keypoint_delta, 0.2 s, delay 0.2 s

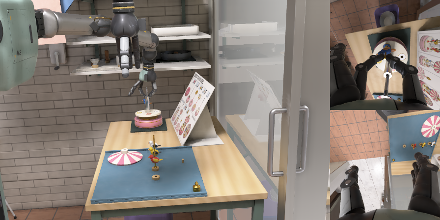R -111 148 990, 0 100 0, -2 0 100, 126, tips 0 -75 145, 23 74 147, 0 74 147, -23 74 147. L -117 434 1856, -11 99 10, 97 13 -18, 1, tips 0 11 145, 23 -90 138, 0 -8 146, -23 -90 138. Base. Camera 591, -1 27 96, 100 4 0

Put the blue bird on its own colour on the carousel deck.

R500500500501500501501500501 L499498500496500502505501500t500497499i500500500m500505498r500500500 B500500500
